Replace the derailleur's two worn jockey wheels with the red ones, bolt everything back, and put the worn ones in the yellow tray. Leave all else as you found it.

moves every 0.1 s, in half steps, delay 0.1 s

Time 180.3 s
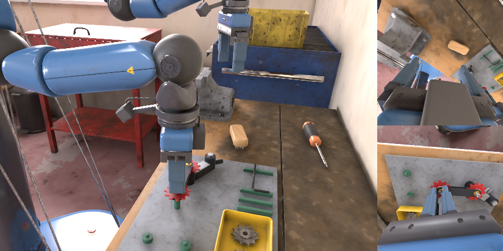C526 R496585358500600500488500599013e418532377 L527552444500600500526500403094e455516471

R500498500500382500500
R500498500500382500500
R500500500500380500500
R500500500500380500500
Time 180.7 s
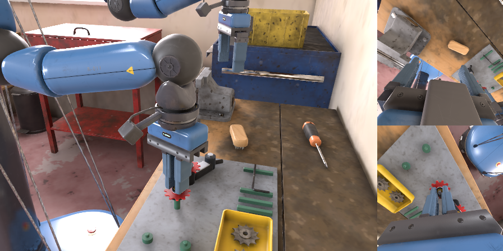C526 R496585358500600500415500553013e418532377 L527552444500600500526500403094e455516471

R500498500500382500500
R500498500500382500500
R500500500500382500500
R500500500500382500500
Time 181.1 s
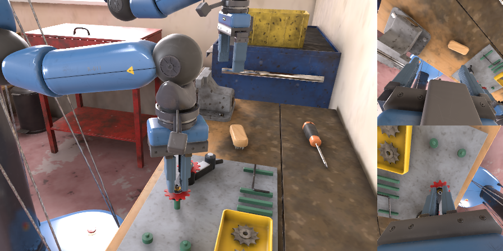C526 R496585358500600500406500466013e418532377 L527552444500600500526500403094e455516471

R500498500500390500487
R500498500500432500500
R500500500500476500500
R498500501500496500500
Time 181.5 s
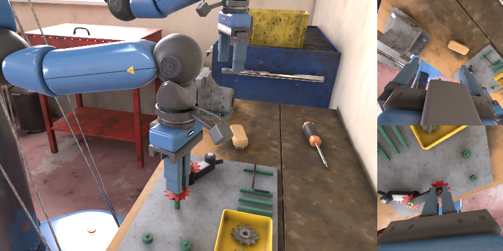C526 R496585358500600500453500412012e418532377 L527552444500600500526500403094e455516471

hold
hold
R498500501500508500500
R498500501500550500500
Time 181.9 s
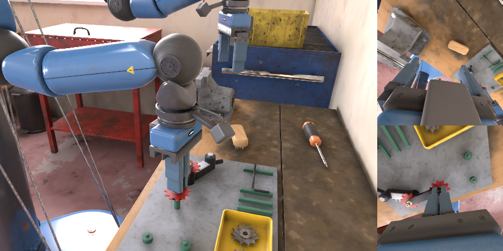C526 R496585358500600500454500411007e418532377 L527552444500600500526500403094e455516471

R498500501500594500500
R498500501500614500500
R498500501500618500500
R498500501500618500500
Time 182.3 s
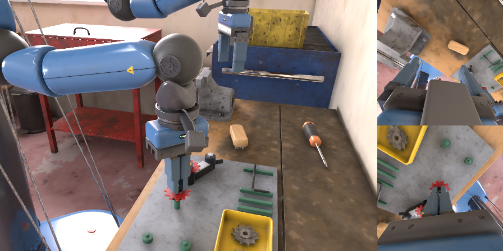C526 R496585358500600500408500461007e418532377 L527552444500600500526500403094e455516471

R498500501500618500500
R498500501500618500500
R500500500500620500500
R500500500500620500500
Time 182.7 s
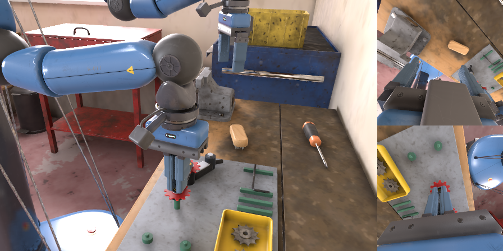C526 R496585358500600500412500547007e418532377 L527552444500600500526500403094e455516471

R500500500500618500500
R500500500500618500500
R500500500500618500500
R500500500500618500500
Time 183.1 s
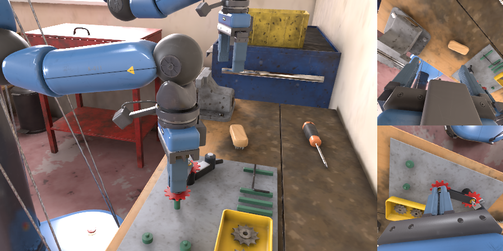C526 R496585358500600500482500598007e418532377 L527552444500600500526500403094e455516471

R500500500500618500500
R500500500500620500500
R500500500499618498500
R500500500499618498500
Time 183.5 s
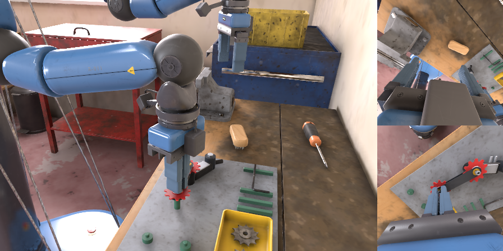C526 R496585358500600500566500575007e419532377 L527552444500600500526500403094e455516471

R500500500500618500500
R500500500500618500500
R500500500500618500500
R500500500500620500500
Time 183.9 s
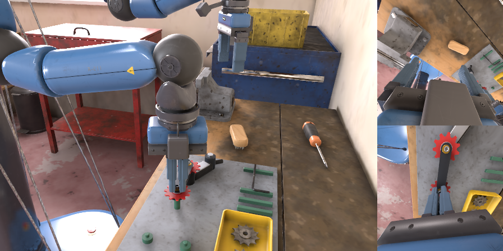C526 R496585358500600500600500496007e418532377 L527552444500600500526500403094e455516471

R500500500500620500500
R500500500500618500500
R499500498500618500500
R499500498498618501500
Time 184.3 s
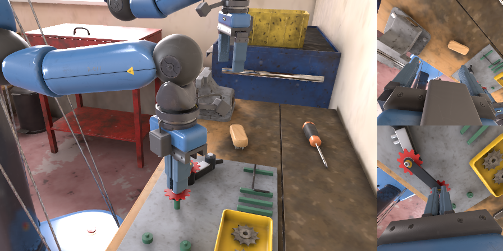C526 R496585358500600501559500419007e418532377 L527552444500600500526500403094e455516471

R500500500498610501510
R500500500500568500506
R498500501499524498500
hold
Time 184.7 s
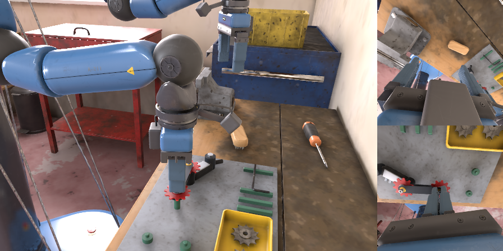C526 R496585358500600500499500400007e418532377 L527552444500600500526500403094e455516471

hold
R500500500500500500500
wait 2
R500498500500450500500
R500498500500400500500
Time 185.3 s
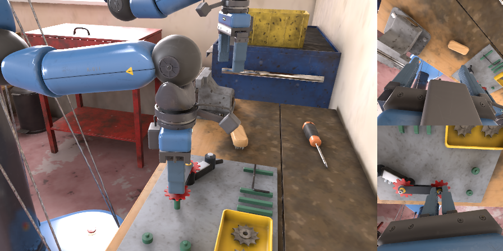C526 R496586358500600500498500400013e418532377 L527552444500600500526500403094e455516471

R500498500500384500500
R500500500500382500500
R500500500500382500500
R500500500500380500500
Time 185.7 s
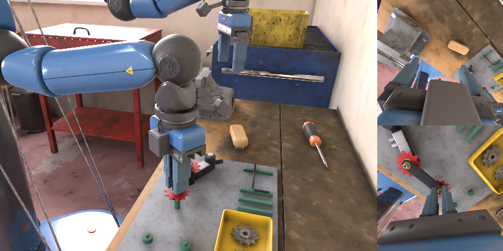C526 R496586358500600500571500430013e418532377 L527552444500600500526500403094e455516471

R500498500500380500500
R500498500501382502500
R500500500501382502500
R500500500500382500500
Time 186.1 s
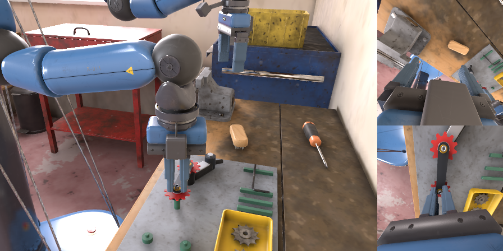C526 R496585358500600500599500512013e418532377 L527552444500600500526500403094e455516471

R498500501500382500500
R498500501500382500500
R499500498500382500500
R499498498500380500500
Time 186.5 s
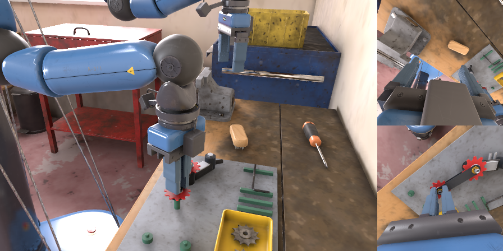C526 R496586358500600500553500585013e418532377 L527552444500600500526500403094e455516471

R500498500500380500500
R500500500500382500500
R500500500500382500500
R500498500500382500500
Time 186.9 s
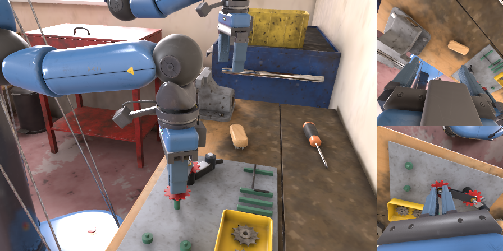C526 R496586358500600500466500594013e418532377 L527552444500600500526500403094e455516471

R498498501500382500500
R498500501500382500500
R500500500500380500500
R500500500500380500500
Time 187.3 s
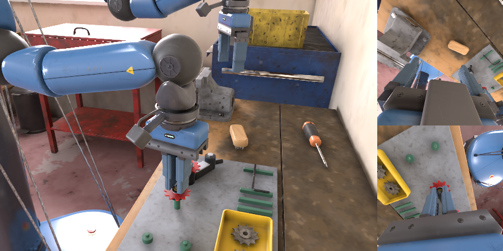C526 R496585358500600500405500532013e418532377 L527552444500600500526500403094e455516471

R500498500500382500500
R500498500500382500500
R500500500500382500500
R500500500500390500487
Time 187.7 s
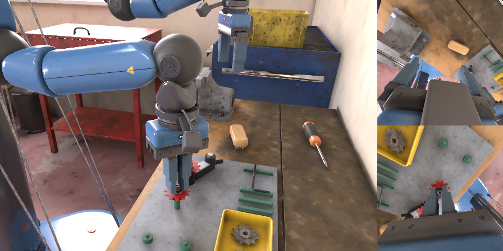C526 R496585358500600500416500446013e418532377 L527552444500600500526500403094e455516471

R500500500500432500500
R500498500500476500500
hold
hold
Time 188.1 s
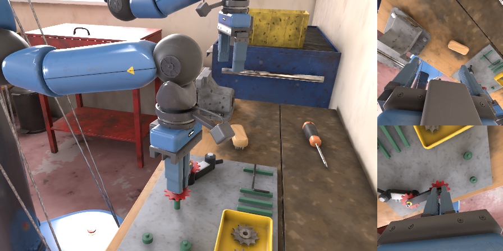C526 R496585358500600500455500411007e418532377 L527552444500600500526500403094e455516471

hold
R498498501500508500500
R498498501500550500500
R498498501500594500500
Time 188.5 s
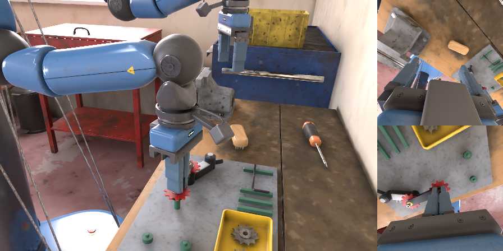C526 R496585358500600500448500414007e418532377 L527552444500600500526500403094e455516471

R498498501500614500500
R498498501500618500500
R500498500500618500500
R500498500500618500500
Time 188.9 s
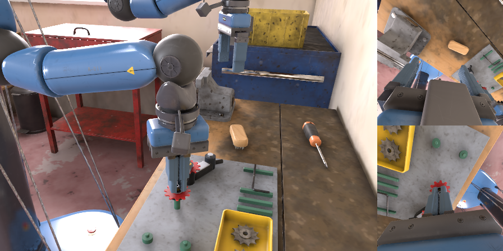C526 R496585358500600500402500483007e418532377 L527552444500600500526500403094e455516471

R500500500500618500500
R500500500500620500500
R500500500500620500500
R500498500500618500500
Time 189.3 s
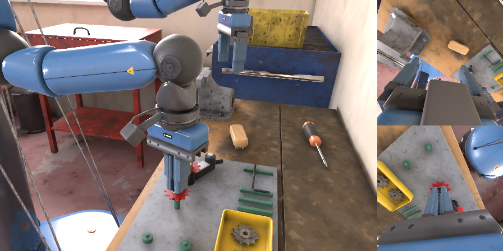C526 R496585358500600500425500566007e418532377 L527552444500600500526500403094e455516471

R500500500500618500500
R500500500500618500500
R500500500500618500500
R500498500498618501500
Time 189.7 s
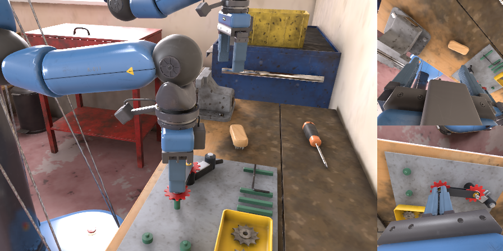C526 R496586358500600500504500600007e418532377 L527552444500600500526500403094e455516471

R500498500498620501500
R500500500500620500500
R500500500499618498500
R500498500499618498500
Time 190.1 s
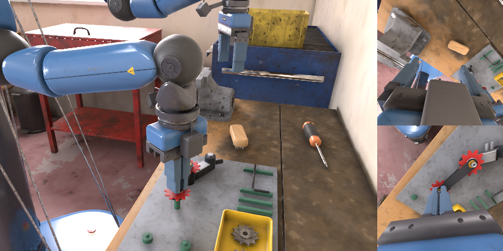C526 R496586358500600500581500558007e418532377 L527552444500600500526500403094e455516471

R500498500500618500500
R500500500500618500500
R500500500500620500500
R500500500500620500500
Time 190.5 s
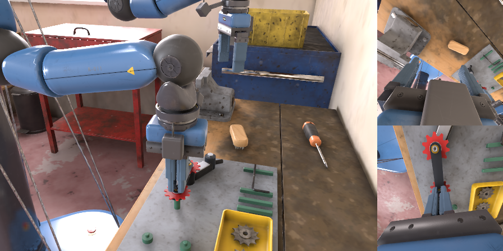C526 R496586358500600500596500474007e418532377 L527552444500600500526500403094e455516471

R500500500500618500500
R499500498500618500500
R499500498500618500500
R500500500498610501510
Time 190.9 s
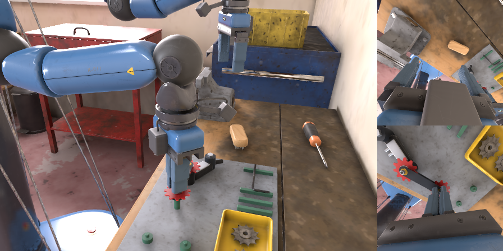C526 R496586358500600501539501408007e418532377 L527552444500600500526500403094e455516471

R500500500498568501506
R500500500500524500500
hold
hold
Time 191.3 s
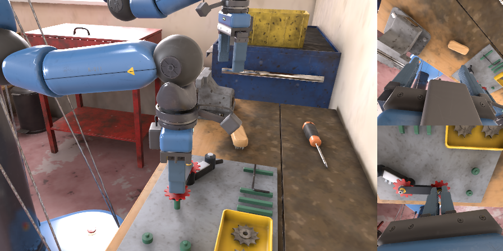C526 R496586358500600500498500400016e419532377 L527552444500600500526500403094e455516471

R498498501
hold
hold
hold
R500500500500454500500
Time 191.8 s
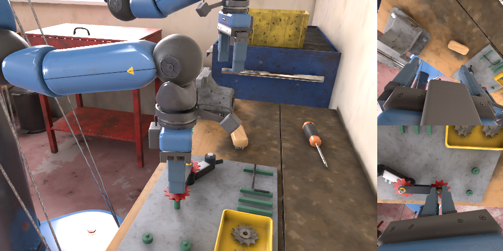C526 R496585358500600500499500400013e418532377 L527552444500600500526500403094e455516471

R500500500500408500500
R500500500500392500500
R500500500500392500500
R500498500500390500500
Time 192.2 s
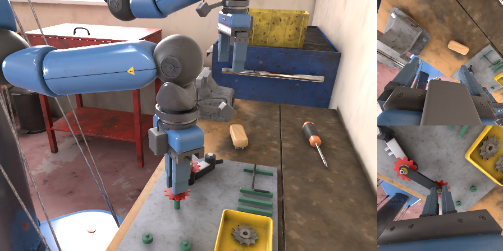C526 R496586358500600500559500419013e418532377 L527552444500600500526500403094e455516471

R500498500500390500500
R500500500502390499500
R500500500502392499500
R497500499500392500500
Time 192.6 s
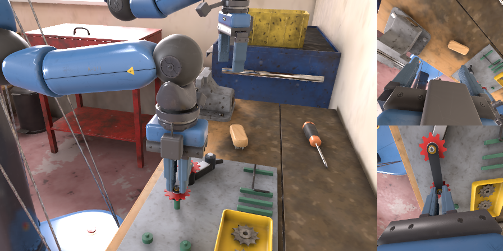C526 R496586358500600500599500489013e418532377 L527552444500600500526500403094e455516471

R497498499500390500500
R500498500500390500500
R500500500500390500500
R500500500500390500500
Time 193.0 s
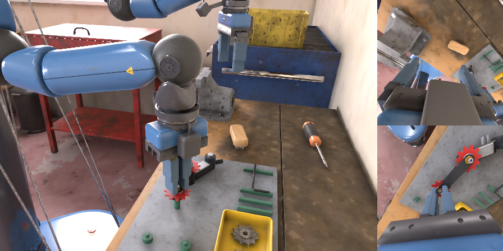C526 R496585358500600500575500566013e418532377 L527552444500600500526500403094e455516471

R500500500500392500500
R500498500500392500500
R500498500500390500500
R500498500500390500500
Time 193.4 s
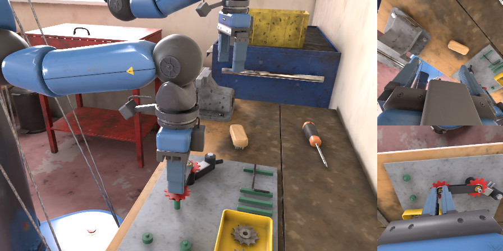C526 R496585358500600500502500600013e418532377 L527552444500600500526500403094e455516471

R500500500500390500500
R498500501500390500500
R498500501500390500500
R500500500500390500500
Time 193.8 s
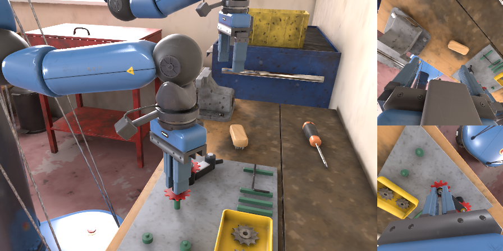C526 R496585358500600500428500569013e418532377 L527552444500600500526500403094e455516471

R500500500500390500500
R500498500500392500500
R500498500500398500487
R500500500500436500500
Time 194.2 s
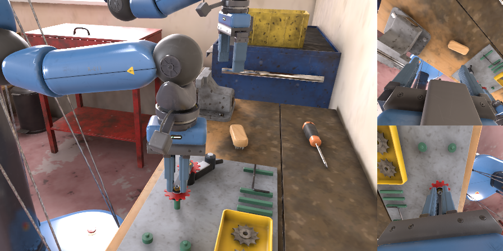C526 R496585358500600500400500494013e418532377 L527552444500600500526500403094e455516471

R500500500500478500500
hold
hold
hold
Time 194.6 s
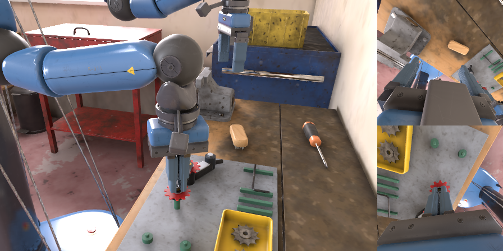C526 R496585358500600500403500475007e418532377 L527552444500600500526500403094e455516471

R500498500500508500500
R500498500500546500500
R500498500500588500500
R500498500500606500500
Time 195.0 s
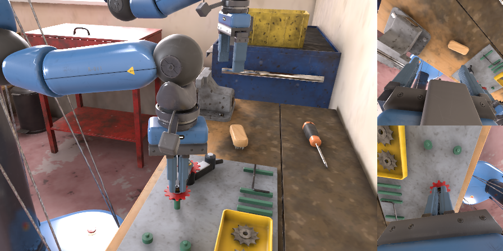C526 R496585358500600500400500499007e418532377 L527552444500600500526500403094e455516471

R500498500500608500500
R500498500500608500500
R500498500500610500500
R500498500498610501500
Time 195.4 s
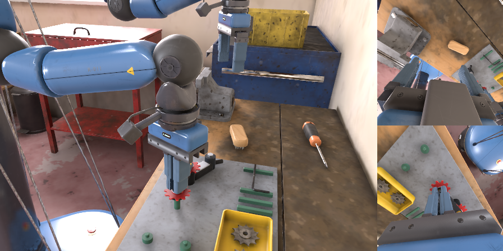C526 R496586358500600500431500573007e418532377 L527552444500600500526500403094e455516471

R500498500498610501500
R500498500500610500500
R500500500499610498500
R500498500499610498500
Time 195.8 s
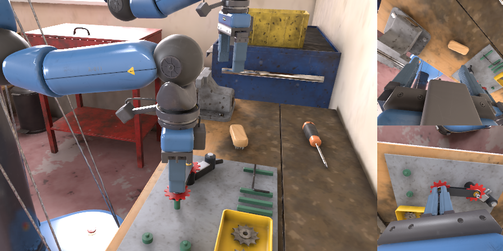C526 R496586358500600500507500600007e419532377 L527552444500600500526500403094e455516471

R500498500500610500500
R500500500500610500500
R500500500500610500500
R500500500500610500500
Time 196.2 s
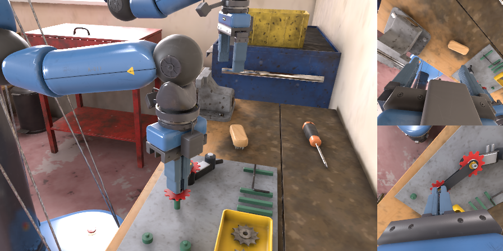C526 R496586358500600500578500562007e418532377 L527552444500600500526500403094e455516471

R500500500500610500500
R500500500500610500500
R498500501500610500500
R500500500499610498500
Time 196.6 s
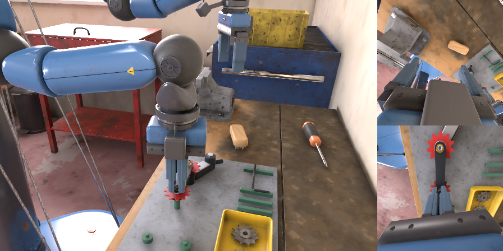C526 R496586358500600500599500484007e419532377 L527552444500600500526500403094e455516471

R500500500499610498500
R500500500500610500500
R500500500500610500500
R500500500500612500500
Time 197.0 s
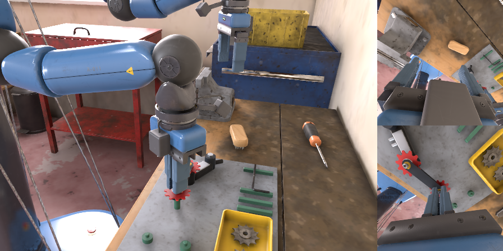C526 R496586358500600500555500417007e418532377 L527552444500600500526500403094e455516471

R500500500500604500510
R500500500500564500506
R500500500500522500500
hold
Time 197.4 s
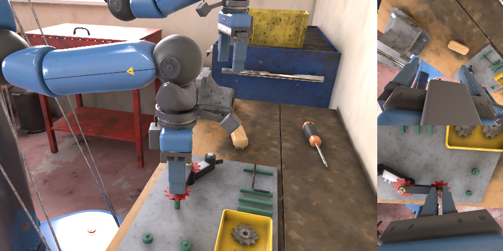C526 R496586358500600500499500400017e418532377 L527552444500600500526500403094e455516471

hold
hold
R498498501
hold
hold
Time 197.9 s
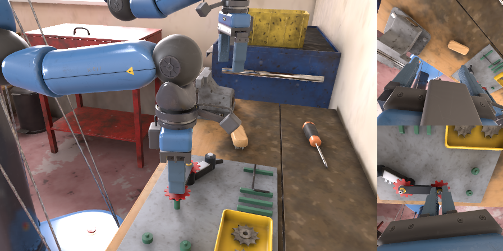C526 R496586358500600500498500400013e418532377 L527552444500600500526500403094e455516471

hold
R500500500500452500500
R500500500500404500500
R500498500500386500500
R500498500500386500500
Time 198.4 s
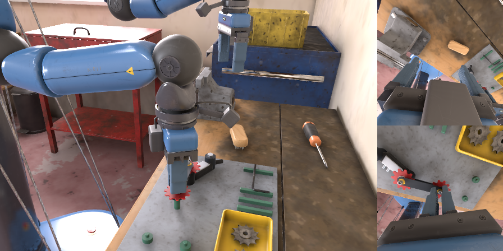C526 R496586358500600500533500406013e418532377 L527552444500600500526500403094e455516471

R500500500500384500500
R500500500500384500500
R500500500500384500500
R500498500500384500500
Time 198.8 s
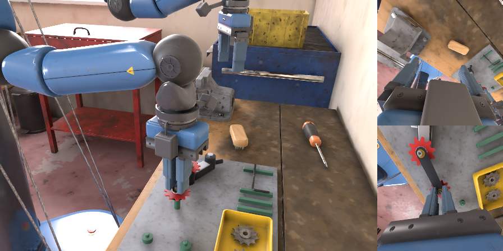C526 R496586358500600500594500465013e418532377 L527552444500600500526500403094e455516471

R499500498500384500500
R497500499500386500500
R498500501501386502500
R500498500501392502487
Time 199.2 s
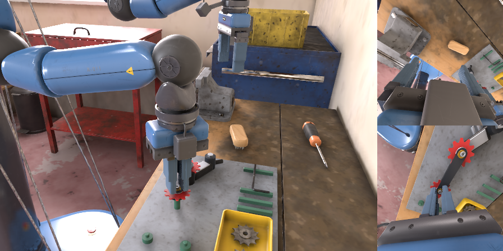C526 R496586358500600500587500549013e418532377 L527552444500600500526500403094e455516471

R500498500500432500500
hold
R500500500500496500500
R500500500500508500500
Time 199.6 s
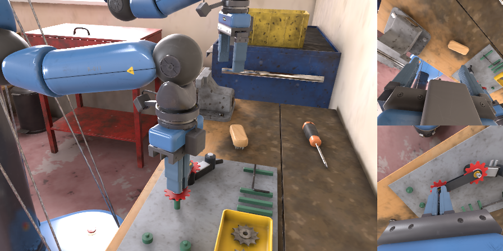C526 R496585358500600500551500586007e418532377 L527552444500600500526500403094e455516471

R500500500500548500500
R500500500500592500500
R500500500500612500500
R500500500500616500500
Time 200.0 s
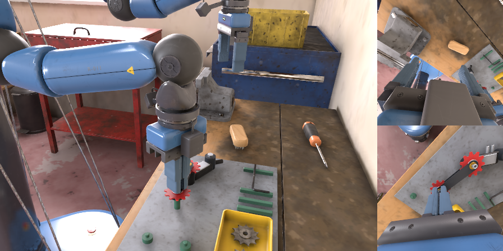C526 R496585358500600500578500563006e418532377 L527552444500600500526500403094e455516471

R500500500500616500500
R500502500500616500500
R500502500500616500500
R500502500500616500500
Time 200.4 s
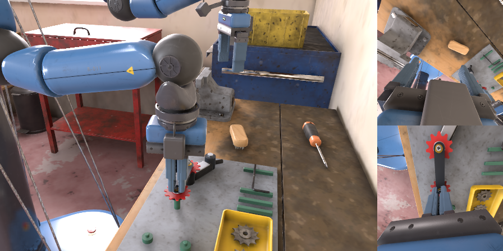C526 R496585358500600500598500481007e418532377 L526552444500600500526500403094e455516471

R500502500498616501500
R499502498498616501500
R499502498500616500500
R500502500500610500510
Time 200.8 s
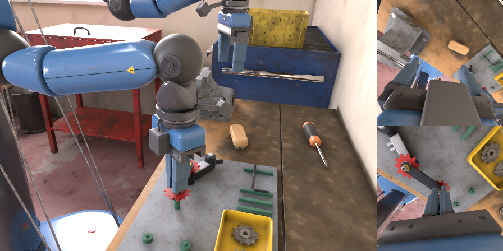C526 R496585358500600500549500413007e418532377 L527552444500600500526500403094e455516471

R500502500500568500506
R500502500500524500500
hold
hold
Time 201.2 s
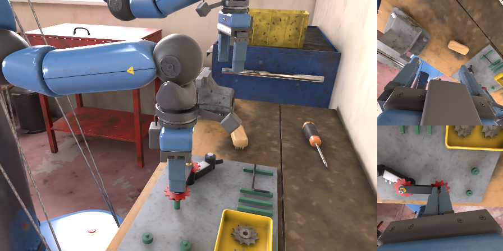C526 R496585358500600500498500400006e418532377 L527552444500600500526500403094e455516471

hold
hold
hold
hold
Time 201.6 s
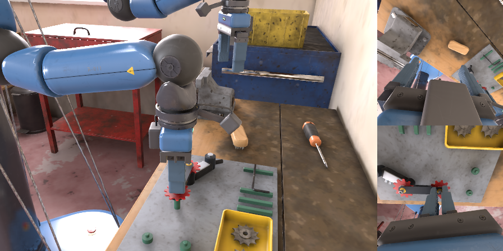C526 R496586358500600500498500400013e418532377 L527552444500600500526500403094e455516471

hold
R498490501
R498480501500494500500
R500482504500462500500
